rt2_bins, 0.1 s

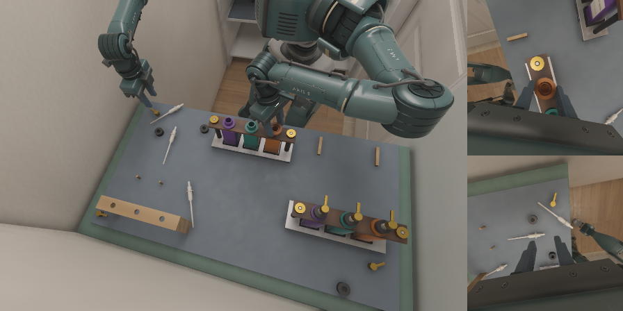R 559 -120 180, 0 0 -100, -78 -63 0, 36. L 328 235 169, -4 26 -97, 99 13 -1, 40. Base. Camera 608 463 783, -19 -36 -91, -77 64 -9

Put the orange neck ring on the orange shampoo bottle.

0 128 128 128 128 128 128 171 128 128 124 128 128 128 171 128 128 128
